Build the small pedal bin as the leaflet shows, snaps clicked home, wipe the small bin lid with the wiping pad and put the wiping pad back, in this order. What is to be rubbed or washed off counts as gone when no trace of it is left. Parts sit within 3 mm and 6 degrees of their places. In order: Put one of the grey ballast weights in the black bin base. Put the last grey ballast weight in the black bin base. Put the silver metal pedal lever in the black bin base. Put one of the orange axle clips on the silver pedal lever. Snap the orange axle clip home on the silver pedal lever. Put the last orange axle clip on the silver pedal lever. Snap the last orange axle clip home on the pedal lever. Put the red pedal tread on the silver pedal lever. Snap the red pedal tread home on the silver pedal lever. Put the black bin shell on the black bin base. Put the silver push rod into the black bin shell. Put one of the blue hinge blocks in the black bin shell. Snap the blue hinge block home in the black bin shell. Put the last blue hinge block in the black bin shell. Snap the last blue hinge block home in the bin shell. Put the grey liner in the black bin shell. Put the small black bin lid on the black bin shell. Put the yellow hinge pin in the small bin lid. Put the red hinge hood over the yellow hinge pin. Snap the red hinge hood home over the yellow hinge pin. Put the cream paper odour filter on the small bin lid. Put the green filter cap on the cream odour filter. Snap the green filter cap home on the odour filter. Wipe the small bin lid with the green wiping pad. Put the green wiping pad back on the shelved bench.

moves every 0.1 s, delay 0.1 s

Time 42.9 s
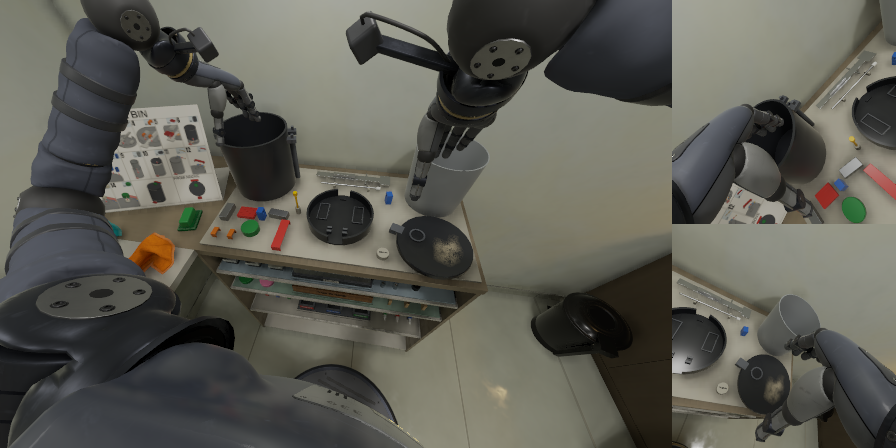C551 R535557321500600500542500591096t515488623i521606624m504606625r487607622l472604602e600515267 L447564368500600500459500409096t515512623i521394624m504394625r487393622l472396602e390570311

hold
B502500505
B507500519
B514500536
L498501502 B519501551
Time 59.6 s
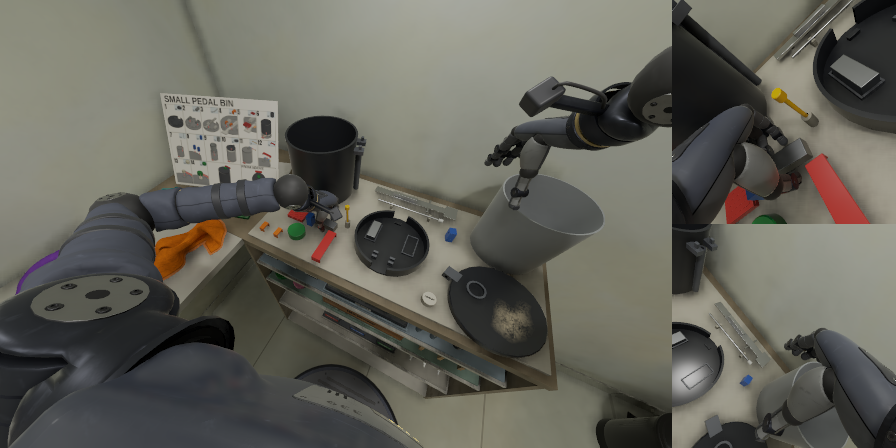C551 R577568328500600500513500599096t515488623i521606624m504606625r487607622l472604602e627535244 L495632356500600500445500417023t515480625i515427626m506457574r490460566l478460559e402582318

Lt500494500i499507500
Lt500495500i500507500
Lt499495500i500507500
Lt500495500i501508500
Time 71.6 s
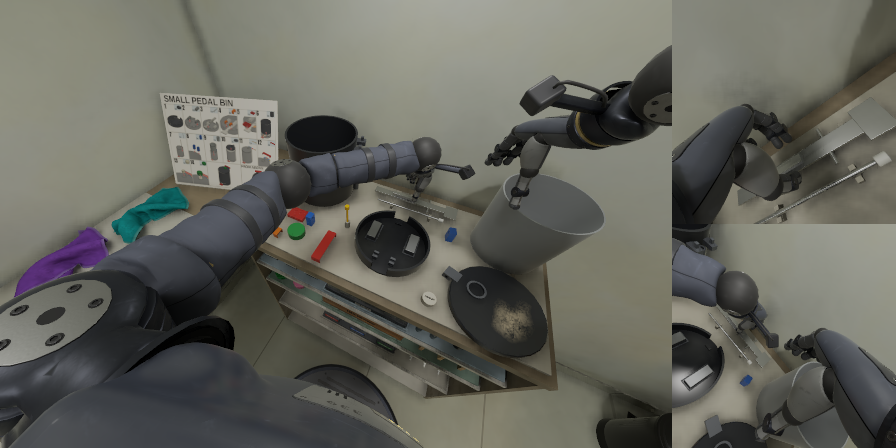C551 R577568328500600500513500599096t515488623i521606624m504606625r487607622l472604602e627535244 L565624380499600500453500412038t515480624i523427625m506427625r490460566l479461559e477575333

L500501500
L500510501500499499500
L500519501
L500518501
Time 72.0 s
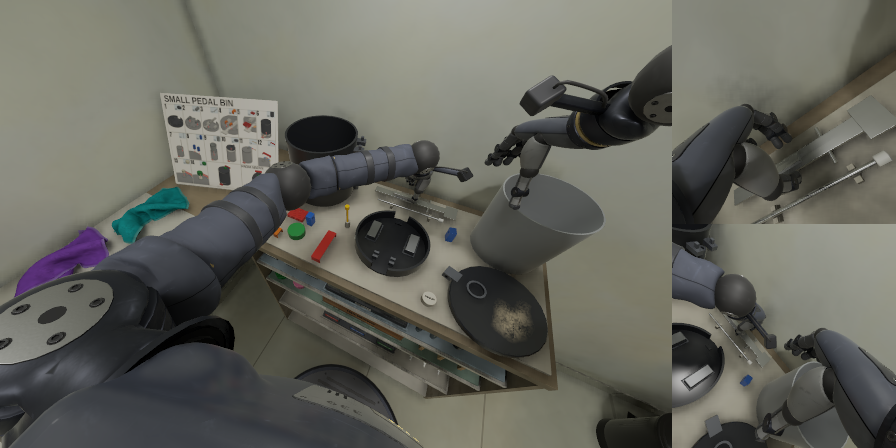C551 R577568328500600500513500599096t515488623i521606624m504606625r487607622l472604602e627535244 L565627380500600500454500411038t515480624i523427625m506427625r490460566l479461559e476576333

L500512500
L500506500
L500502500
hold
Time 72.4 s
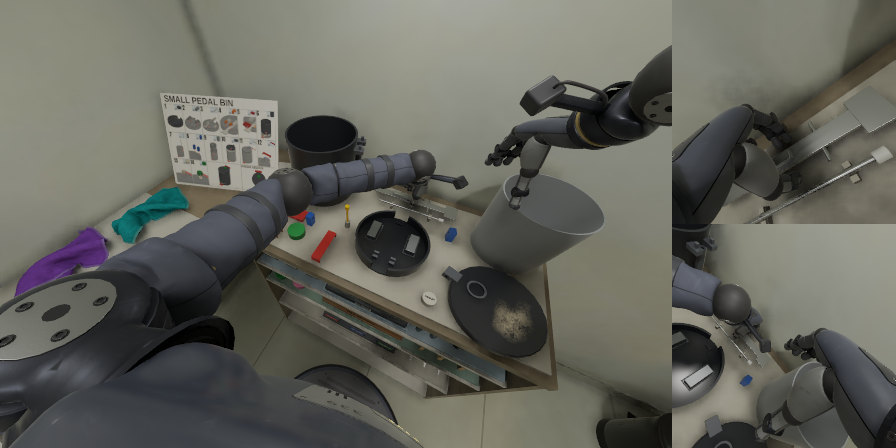C551 R577568328500600500513500599096t515488623i521606624m504606625r487607622l472604602e627535244 L566632380500600500454500411038t515480624i523427625m506427625r490460566l479461559e477579332

Lt500495500i500503500m500504500
Li500504500m500505500
Lt500495500i500504500m500505500
Lt500496500i500504500m500505500
Lt500496500i500504500m500505500
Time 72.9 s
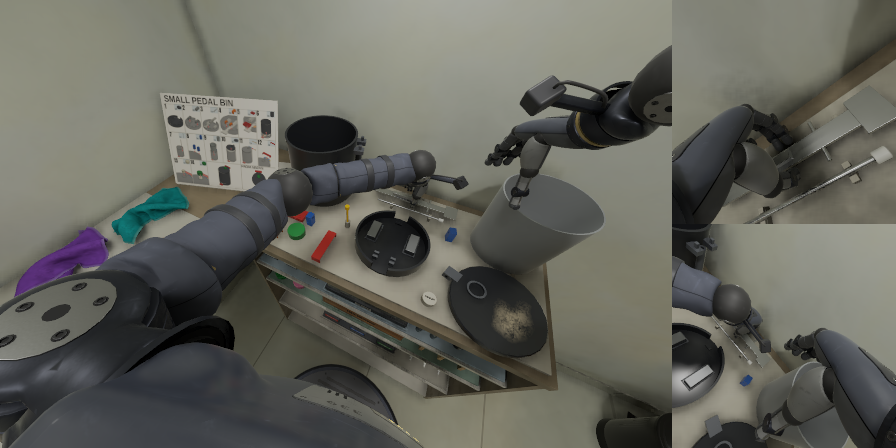C551 R577568328500600500513500599096t515488623i521606624m504606625r487607622l472604602e627535244 L566632380500600500454500411029t515475624i523430625m506431625r490460566l479461559e477579332

Lt500496500i500504500m500505500
Lt500496500i500504500m500505500
Lt500501500i500504500m500501500
Lt500501500i500504501
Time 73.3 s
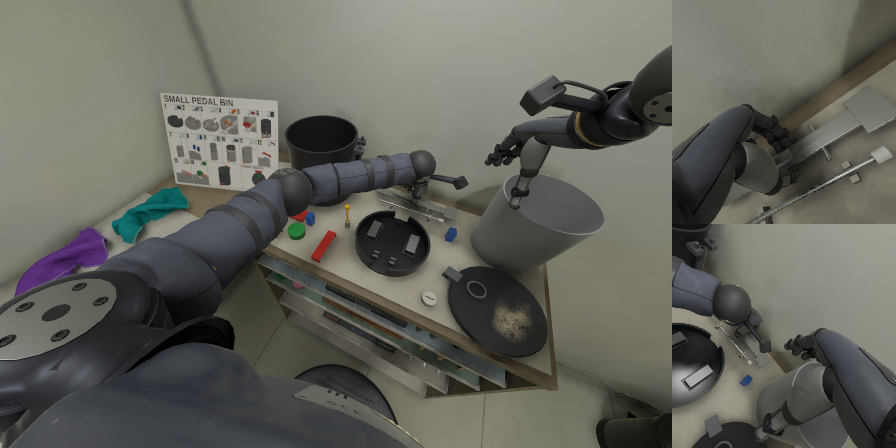C551 R577568328500600500513500599096t515488623i521606624m504606625r487607622l472604602e627535244 L566632380500600500454500411022t515472625i523435625m506436626r490460566l479461559e477579332

Lt500496499i500501500m500503499
Lt501486497i499503499m500506498r500500498l500499499
Lt502479494i499506497m499509496r500500497l501500497
Lt502478493i499508497m499510496l501499497
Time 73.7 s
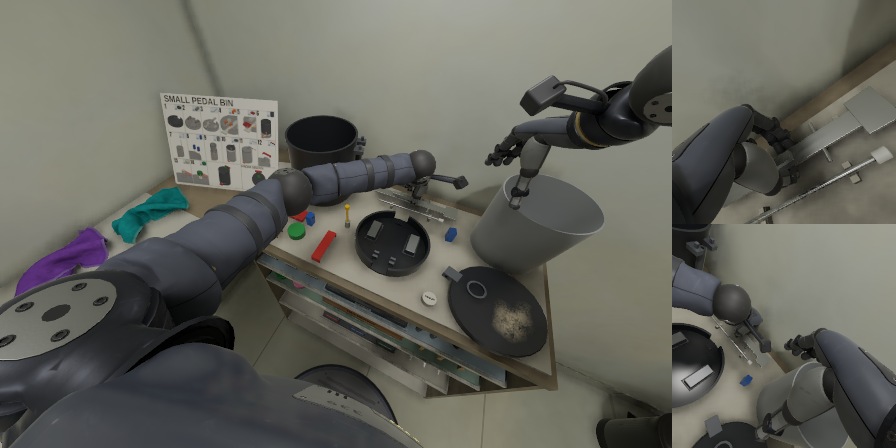C551 R577568328500600500513500599096t515488623i521606624m504606625r487607622l472604602e627535244 L566632380500600500454500411021t515472625i524436626m506437625r490460565l478461559e477579332

Li499510497m499511496r500500497
L500498500r500500497l501499497
L500491500
L500484500r500500497l500500498
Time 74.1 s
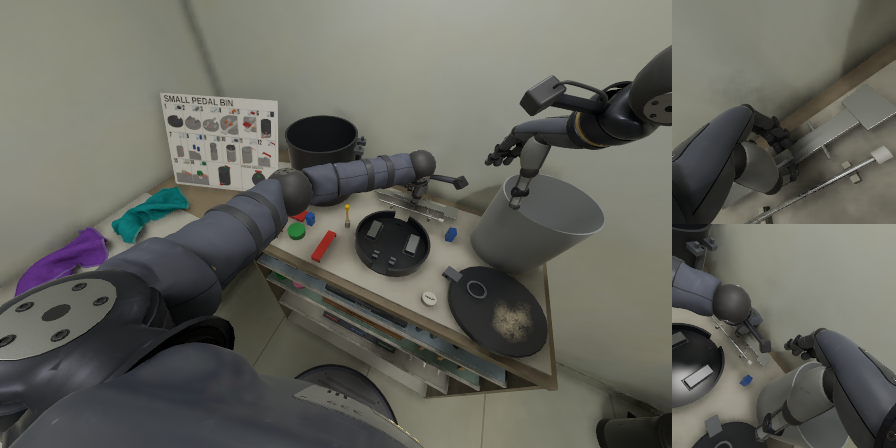C551 R577568328500600500513500599096t515488623i521606624m504606625r487607622l472604602e627535244 L566632380500600500454500411019t515470624i524436625m506437626r490460562l479460556e477579332

L499482500r500499497l500500498
L500484499
L500491499t501480494m500511495r500499498l500499498
L500497500
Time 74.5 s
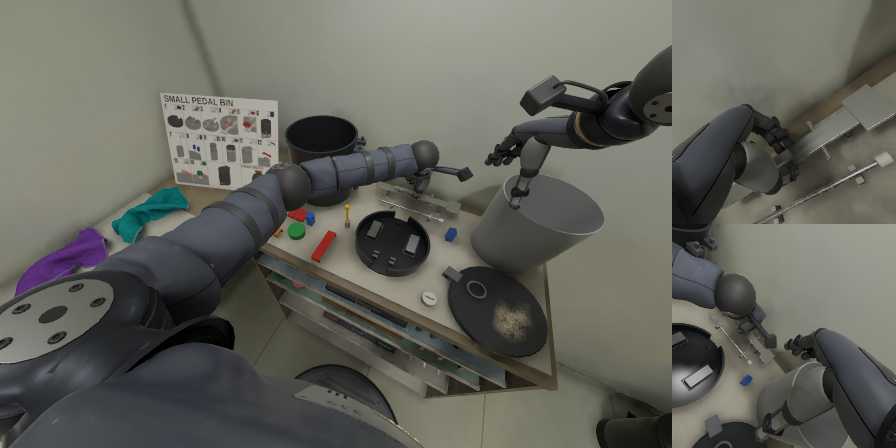C551 R577568328500600500513500599096t515488623i521606624m504606625r487607622l472604602e627535244 L565625380500600500454500411019t515470624i524436625m506437626r490459558l479460553e477576333

Lr499499498
hold
L500499499500501500500l500499499
L496497493500507500500e489497504
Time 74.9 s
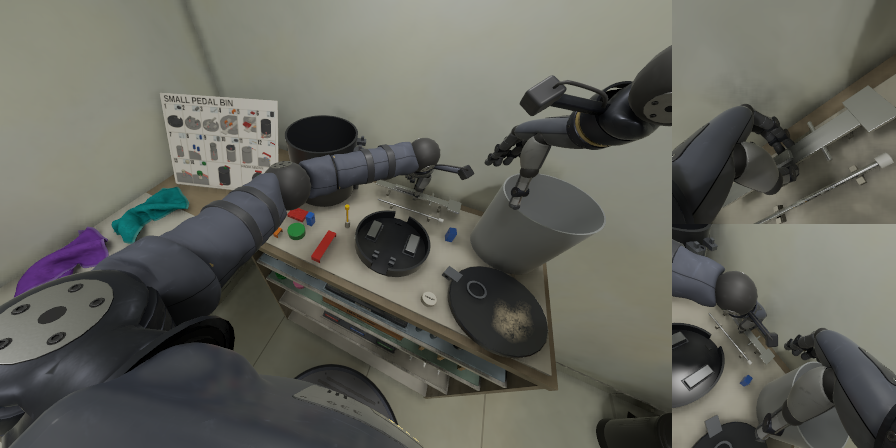C551 R577568328500600500513500599096t515488623i521606624m504606625r487607622l472604602e627535244 L565624380500600500454500411019t515471624i524437625m507437625r490458557l479459552e476576333

L492494487500513500500
L489493485500517499500
L488494484500518499500
L489495484500518500500
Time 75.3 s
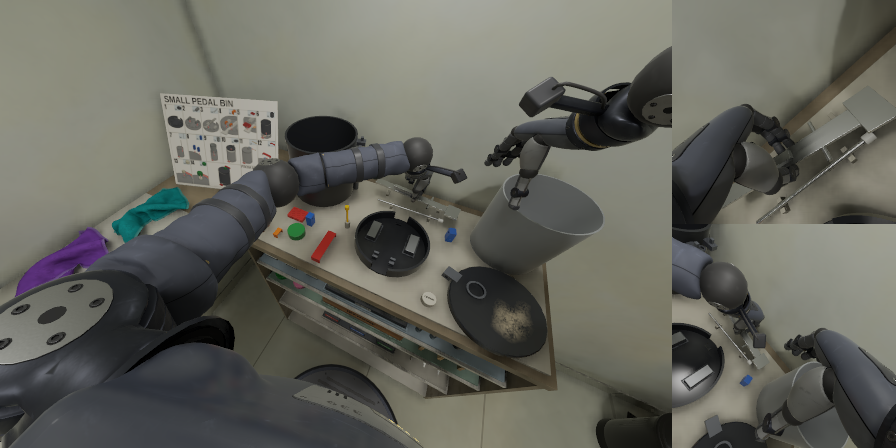C551 R577569328500600500513500599096t515488623i521606624m504606625r487607622l472604602e627535244 L563623375501600500439501421019t515471624i524437625m507437625r490458556l478458551e469576335

L490495483499518500500
L489496482499518500500
L488498483499518500500
L489499483499518500500
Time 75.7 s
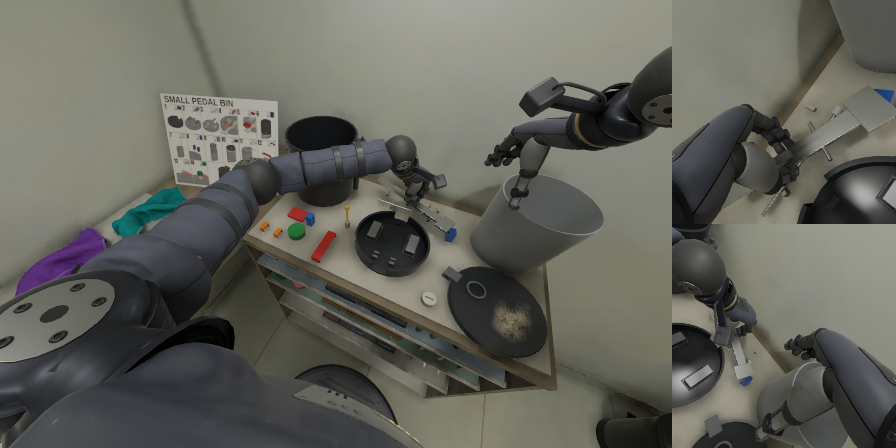C551 R577569328500600500513500599096t515488623i521606624m504606625r487607622l472604602e627535244 L558621368501600500419501441019t515471624i524437625m507437625r490458556l478458551e459577337

L489499483500518500500e483499501
L489499482500518499500e483498501
L489499483499518500500
L489499483499518500500
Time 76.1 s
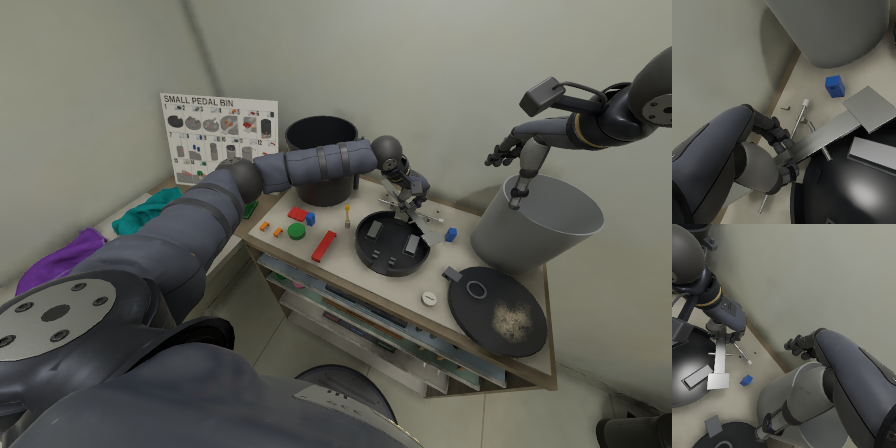C551 R577568328500600500513500599096t515488623i521606624m504606625r487607622l472604602e627535244 L553621360501600500406501465019t515471624i524437625m507437625r490458556l478458551e451576337

L489499483500517500500
L489500482500518500500
L488500482499518500500
L488500483499518500500
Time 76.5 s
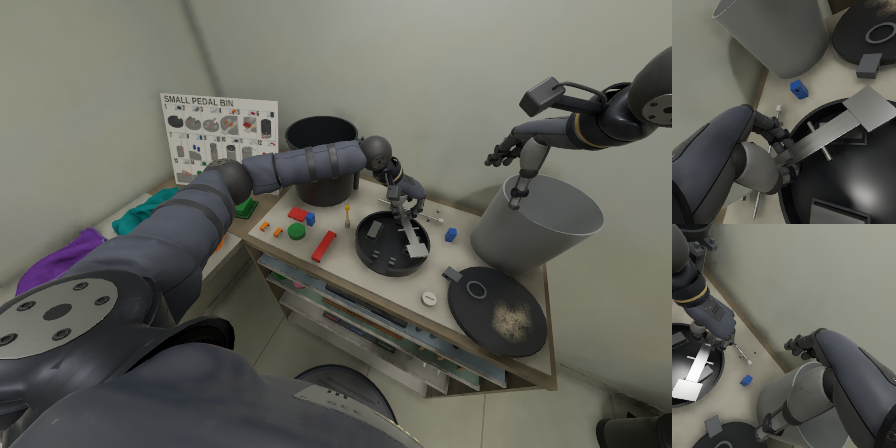C551 R577568328500600500513500599096t515488623i521606624m504606625r487607622l472604602e627535244 L548621353501600499400501492019t515471624i524437625m507437625r490458556l478458551e446577337

L489499483500518500500
L489499483500518500500
L489500483499518500500
L489501482499518500500
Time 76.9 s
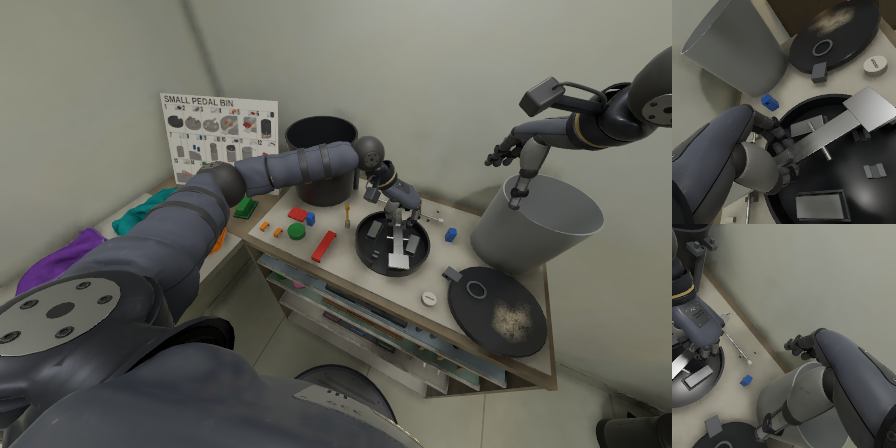C551 R577568328500600500513500599096t515488623i521606624m504606625r487607622l472604602e627535244 L543620345501600499402501520019t515471624i524437625m507437625r490458556l478458551e442578336

L489503483500517500500
L492510487500513500500e497503499
L495515491499509500500e498505498
L497511496500505500500
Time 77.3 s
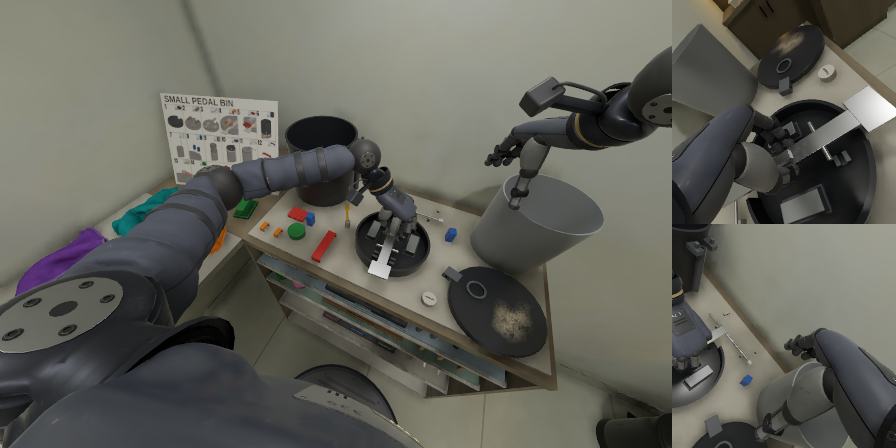C551 R577568328500600500513500599096t515488623i521606624m504606625r487607622l472604602e627535244 L538623338501600498410501544019t515471624i524437625m507437625r490458556l478458551e441580335

hold
hold
hold
L501503498499499501500
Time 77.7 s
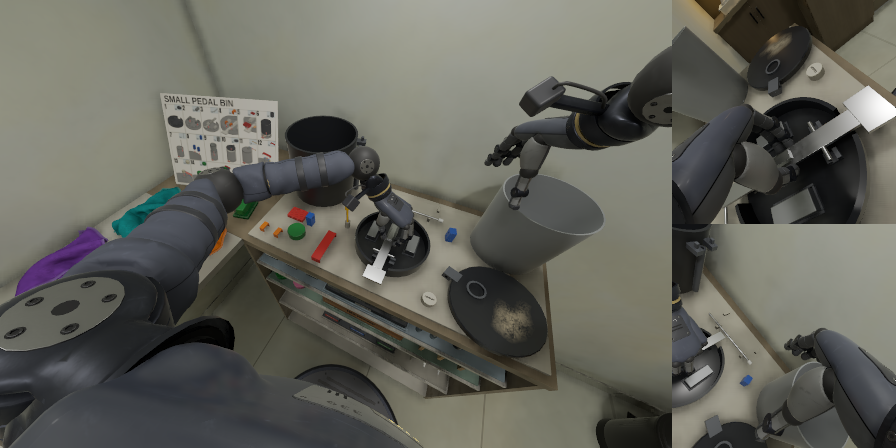C551 R577568328500600500513500599096t515488623i521606624m504606625r487607622l472604602e627535244 L538626337501600498412501548019t515471624i524437625m507437625r490458556l478458551e440581335

L502507497
L502508498
L501507499
L500507499
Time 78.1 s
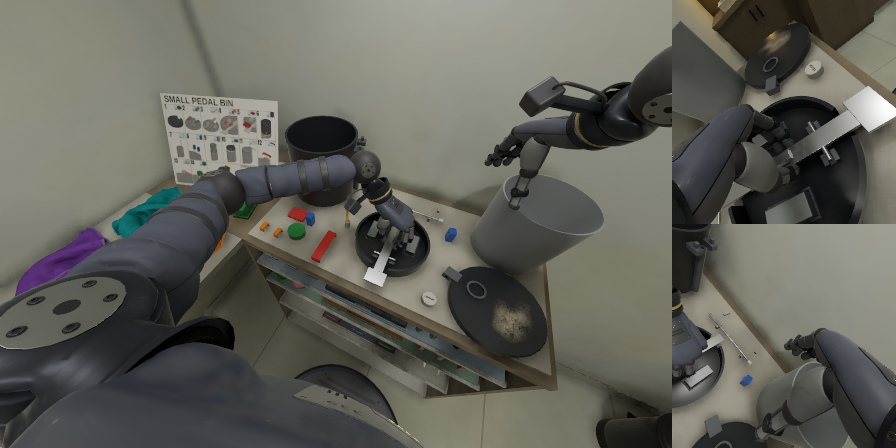C551 R577568328500600500513500599096t515488623i521606624m504606625r487607622l472604602e627535244 L538628336500600498412501547019t515471624i524437625m507437625r490458556l478458551e441582335

L500506500
L500503500
hold
hold
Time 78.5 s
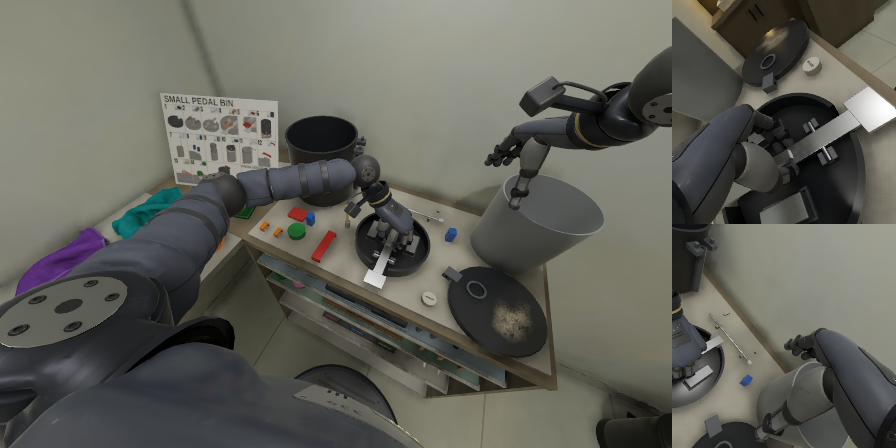C551 R577568328500600500513500599096t515488623i521606624m504606625r487607622l472604602e627535244 L538631336500600498412501547019t515471624i524437625m507437625r490458556l478458551e441583334

Lt501484496i499507498m499508497r500499500
Lt500495499i500502499m500503499
L500500500t500501500i500499500m500499500r500501500
Lt500502500i500498500m500498500r500501500
